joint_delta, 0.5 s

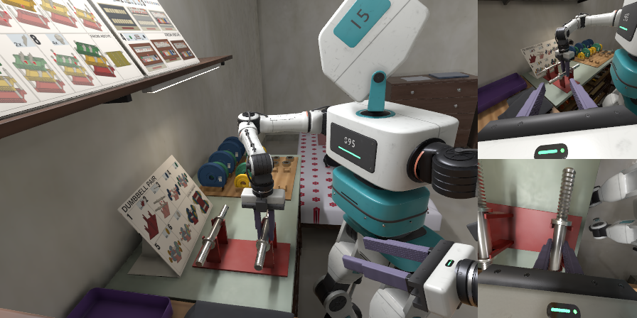R joints 93 23 -97 105 91 -84 21, 407 -52 100, 0 -1 -100, -87 49 -1, 27. L joints 79 116 -86 123 -15 60 -88, 325 285 285, 36 -88 -30, -93 -38 0, 64. Torso joints 354. Base. Camera 638 640 695, -22 -89 -40, -96 28 -10

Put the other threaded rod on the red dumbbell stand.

R488500494499487507500527 B500500500
